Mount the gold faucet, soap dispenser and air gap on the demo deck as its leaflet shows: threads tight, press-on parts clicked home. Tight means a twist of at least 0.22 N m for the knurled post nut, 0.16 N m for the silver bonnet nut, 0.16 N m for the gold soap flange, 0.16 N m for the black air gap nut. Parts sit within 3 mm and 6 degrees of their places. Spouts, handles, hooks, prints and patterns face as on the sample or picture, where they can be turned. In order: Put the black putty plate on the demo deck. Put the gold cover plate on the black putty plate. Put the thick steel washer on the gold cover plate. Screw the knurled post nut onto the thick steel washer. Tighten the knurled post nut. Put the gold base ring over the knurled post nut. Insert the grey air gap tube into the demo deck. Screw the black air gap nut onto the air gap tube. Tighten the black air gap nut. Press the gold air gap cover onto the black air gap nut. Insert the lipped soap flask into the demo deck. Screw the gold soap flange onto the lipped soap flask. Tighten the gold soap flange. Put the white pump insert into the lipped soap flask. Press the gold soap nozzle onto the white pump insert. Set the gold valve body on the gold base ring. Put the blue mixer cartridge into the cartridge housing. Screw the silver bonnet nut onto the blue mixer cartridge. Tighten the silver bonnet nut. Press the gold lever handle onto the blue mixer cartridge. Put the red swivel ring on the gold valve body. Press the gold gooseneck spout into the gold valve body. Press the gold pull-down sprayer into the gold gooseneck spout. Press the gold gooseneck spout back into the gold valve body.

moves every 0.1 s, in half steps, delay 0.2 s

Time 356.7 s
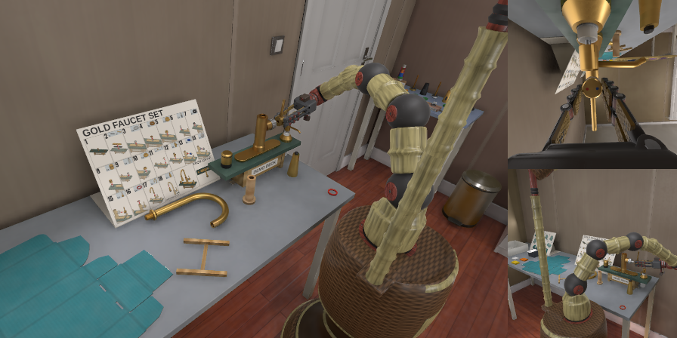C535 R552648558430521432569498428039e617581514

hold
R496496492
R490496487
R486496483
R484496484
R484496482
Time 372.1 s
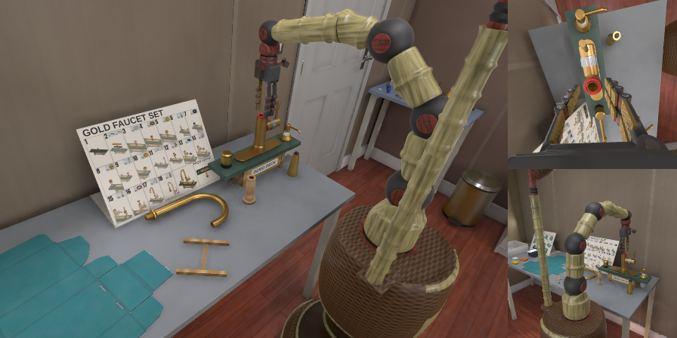C535 R528625537503600501558499418054e600538461

R452524442495498506500
R443546434494498508500
R437560429494496508500
R437560429492496509500
R437558429492496509500
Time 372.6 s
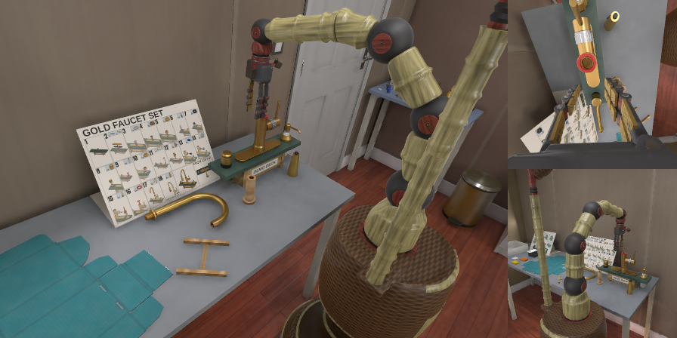C535 R514630522498600497560499420047e596540458

R435554428492496509500
R432554428492496509500
R431556430492496509500
R431560433495498509500
R433562437495498509500
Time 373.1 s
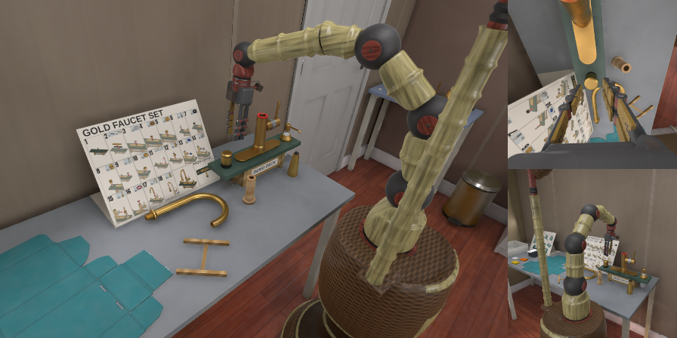C535 R497646504492599491563498422044e587544457

R435566438495496509500
R435568441492496509500
R435570441492496509500
R435570444494496511500
R437568445495496512500
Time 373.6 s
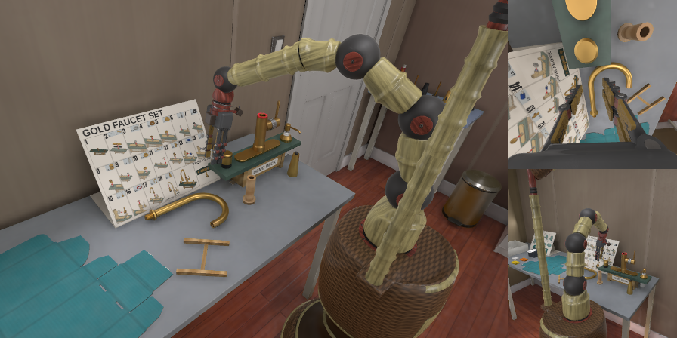C535 R479663489486598486565498424044e575552456

R441564449494496511500
R451554459495496509500
R460540467495496509500
R474526478
R485512487498500506500
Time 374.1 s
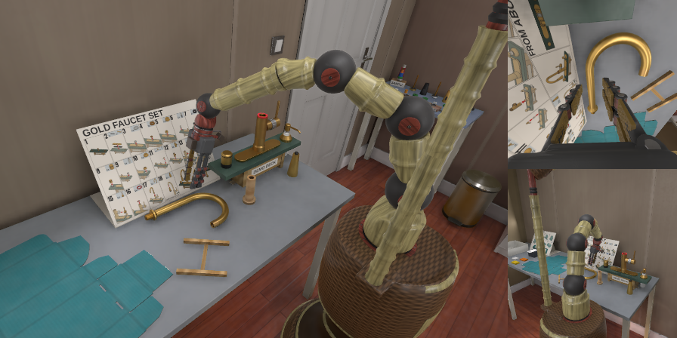C535 R465679478481596482568499426044e565562455

R495504493
hold
hold
hold
hold
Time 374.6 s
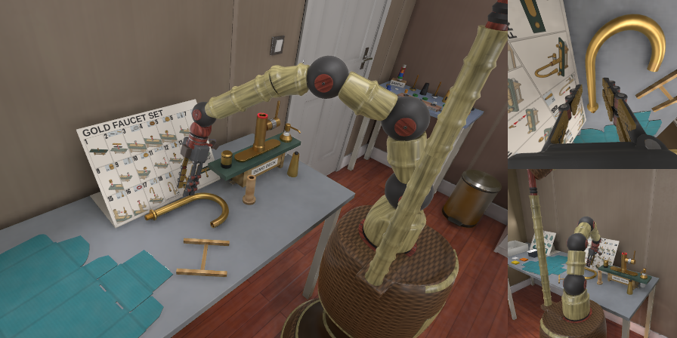C535 R462682475478596480568500427044e563564455

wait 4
R500504500
R497516500
R497536500
R497548500
R500552500
R500542500499500502474
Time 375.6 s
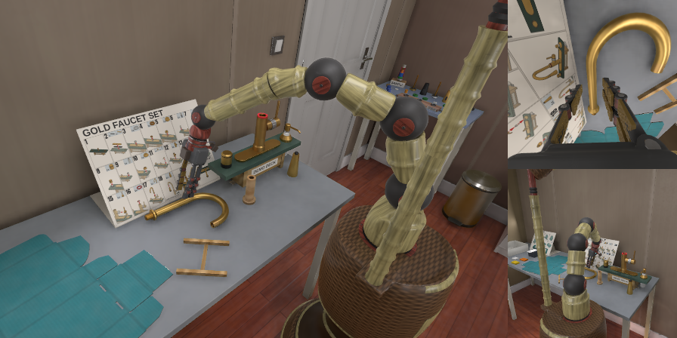C535 R461687475478596480568500427044e561568456

R503530500
R503516500
R503504500
hold
hold
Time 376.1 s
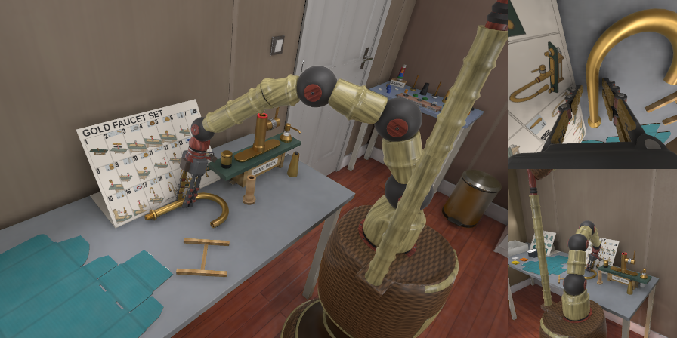C535 R461697475478595480568500427034e558571457

R503496500502500501487
Re500524500
R503496500500500500500
hold
hold
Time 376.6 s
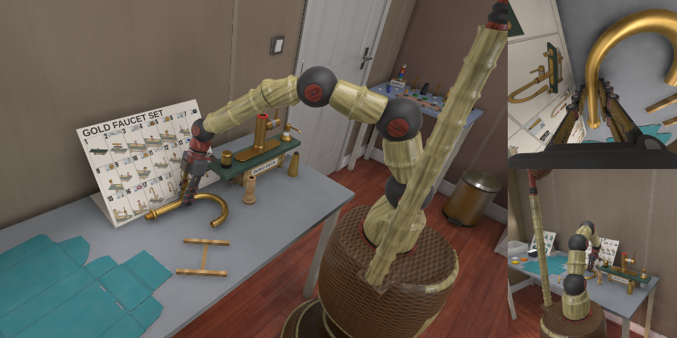C535 R461697475478595480568501427024e559572457

hold
hold
hold
R503484500
R503468500
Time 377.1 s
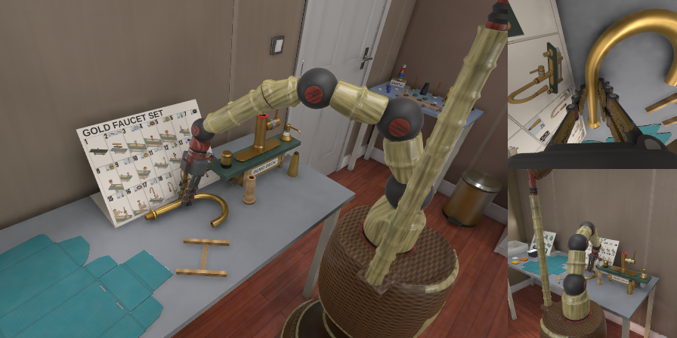C535 R461697475478595480568500427023e559572457

R505440497505502494500
R511416493510502488500
R515402492518504478500
R522402495523504472500
R528408500526504469500
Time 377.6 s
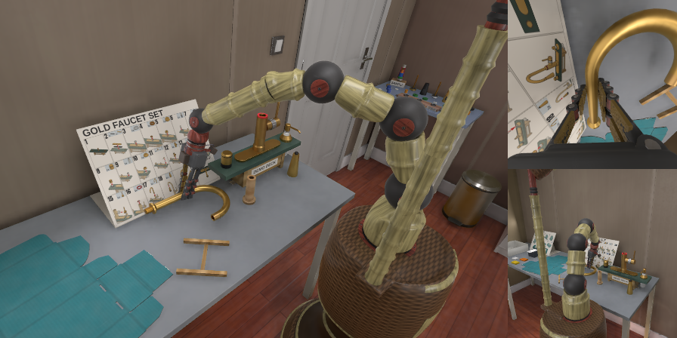C535 R463680474487599489567500425023e562565452

R534410510528504469500
R543410523528502469500
R552408535527500470500
R558408549526498472500
R561408555526498472500
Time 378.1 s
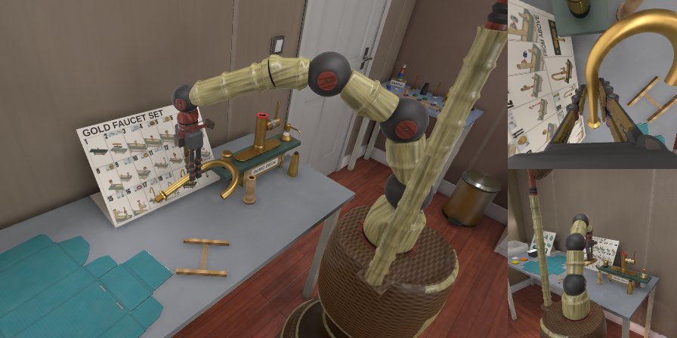C535 R471661478510599510566501425023e562558446

R563412562523498472500
R564416564523498472500
R564416564524498471500
R564412564526498472500
R564410561527498470500
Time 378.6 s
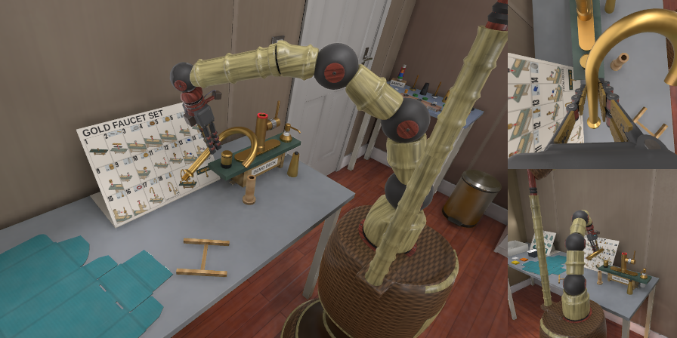C535 R486640493531590530568501427023e565553446

R564408558527500470500
R560404553527500470500
R559402551527500470500
R559402551524498471500
R562406554524498471500
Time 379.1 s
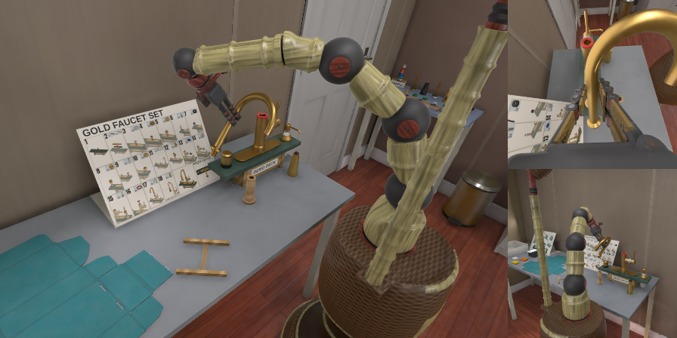C535 R502615508552569550569500428023e567549445

R565414562527500470500
R566424571527500470500
R565436575526502472500
R564448574525502474500
R556460564524502478500
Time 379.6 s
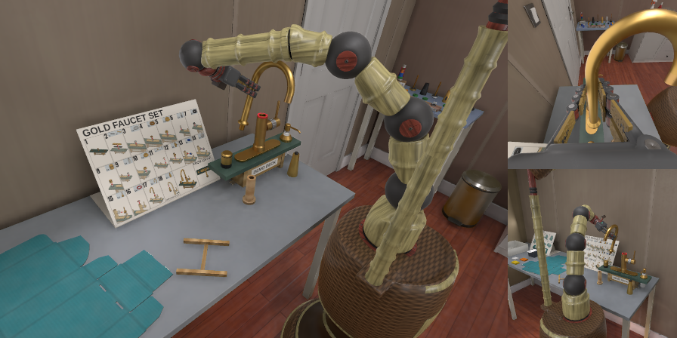C535 R516598523564546562570499428023e571546448

R545470553520500483500
R533480535513500487500
R521486522508500491500
R512490510
hold
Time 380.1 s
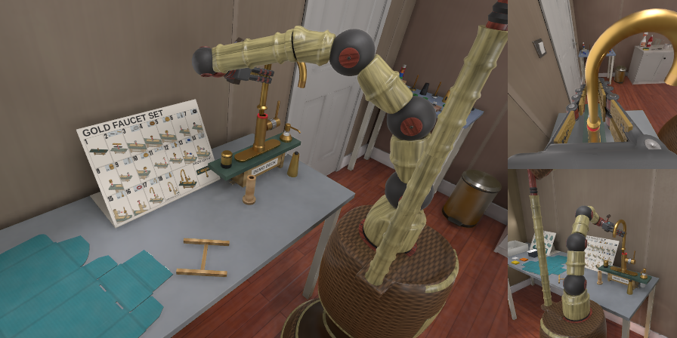C535 R526592534569528566569500428023e574546451

Re491518505
hold
hold
hold
hold
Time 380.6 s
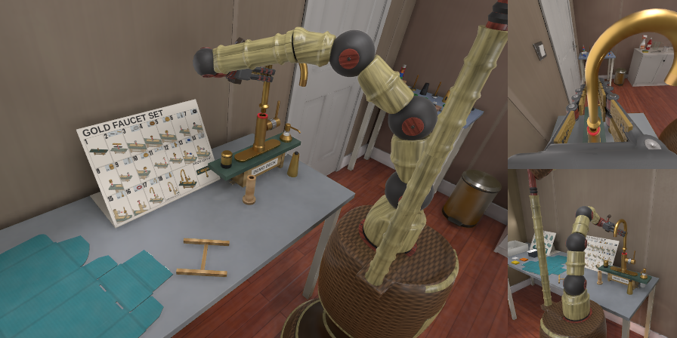C535 R526592535570527566569500428023e574546451

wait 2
R502504501
R502510501501498498500
R502514501
R501514498
R503520500
R503526500
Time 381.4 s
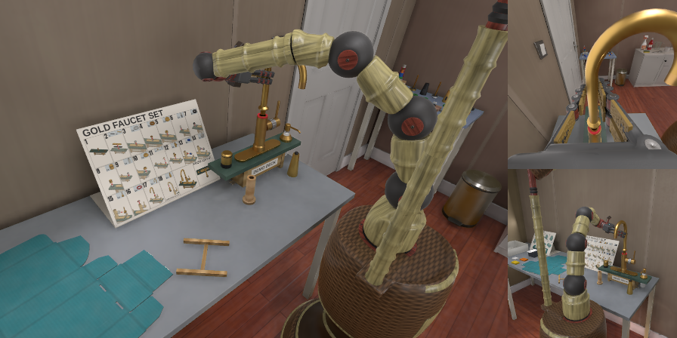C535 R526596535569526567570500428024e573547451

R504526501
R503520500
R503514500
R503512500
R504514501
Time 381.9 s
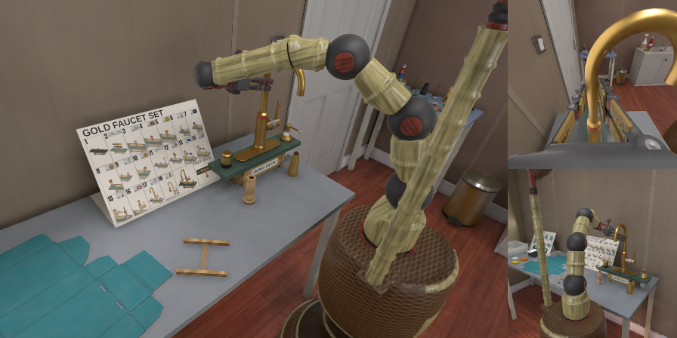C535 R526601535569526567570500428023e572549452

R503518503
R503518503
hold
hold
R503510500
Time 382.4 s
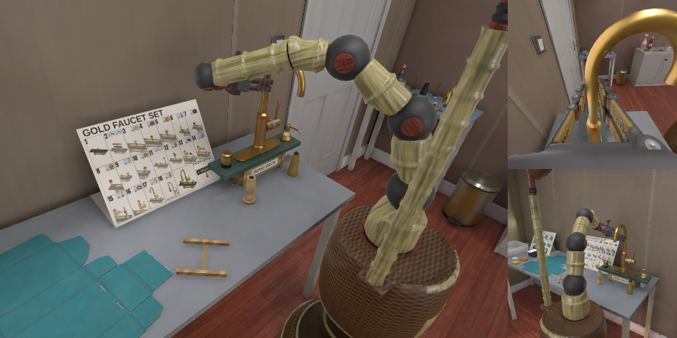C535 R526601535569525567570500428024e571550452

R503502500
R503496500500500500500
R504490498
hold
hold
R504494498
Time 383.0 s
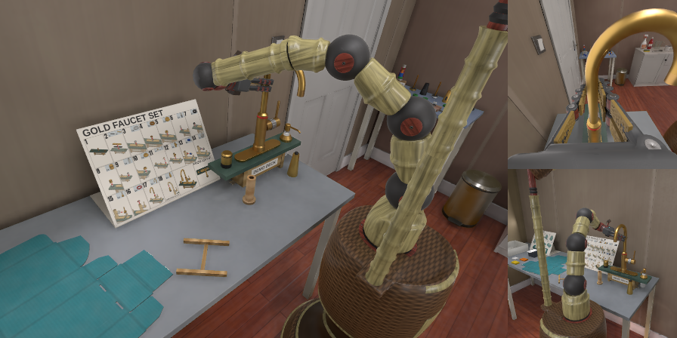C535 R526601535569525567570500428023e572549452

hold
hold
hold
R504496498
hold
hold
hold
R504496498500500500519
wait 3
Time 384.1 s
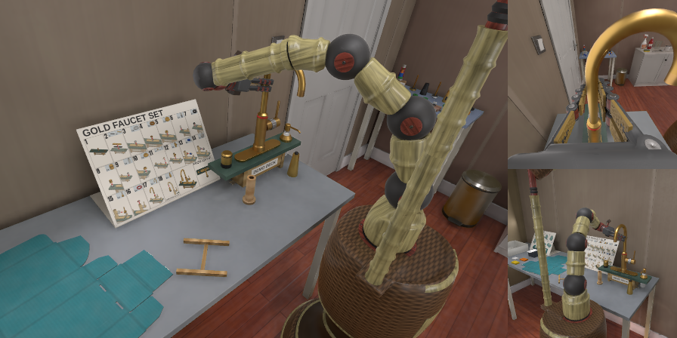C535 R526601535569525567570500428025e572549451

hold
hold
R503498503
hold
hold
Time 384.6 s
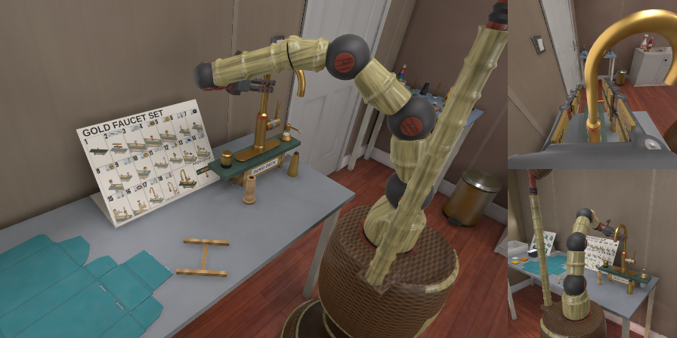C535 R526601535569525567570500428043e572549452

R503496497
R495492491
R484486482502500501511
R472482469
R468484458500500503500
R477494455498500509500
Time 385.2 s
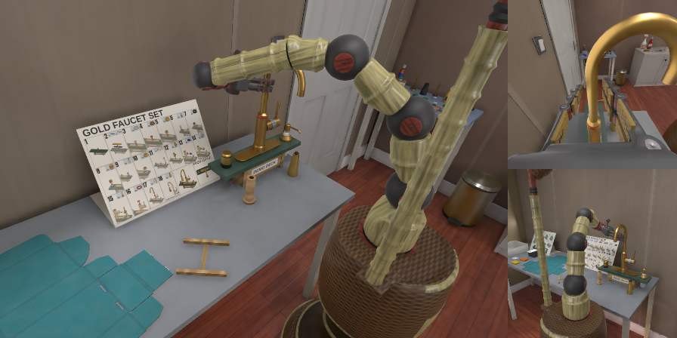C535 R523599532569525567570501428043e570550450

R495504459496500517500
R515518463495500527500
R529530465496502536500
R538540467494502539500
R542544468492504540500
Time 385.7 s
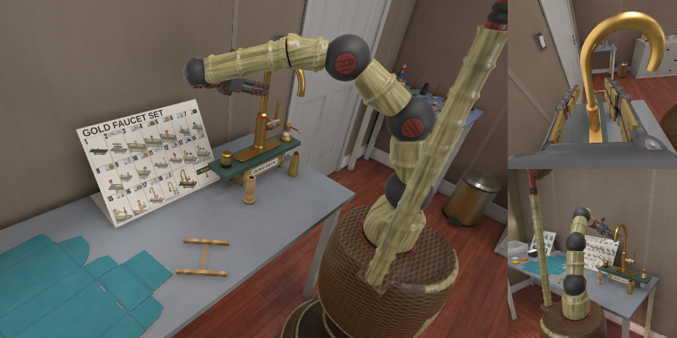C535 R520601522565536567569509428054e575545445

R546544470492504540500
R549546473492506540500
R550546474492506540500
R553546474491506542500
R554546472490506541500
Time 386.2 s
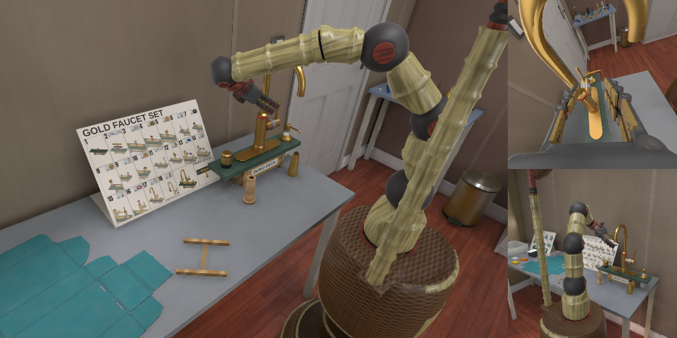C535 R531614514550559563560529426054e594537440

R556548471491508539500
R557550472491508539500
R559548473491508539500
R559544476491508539500
R558542480489510538500
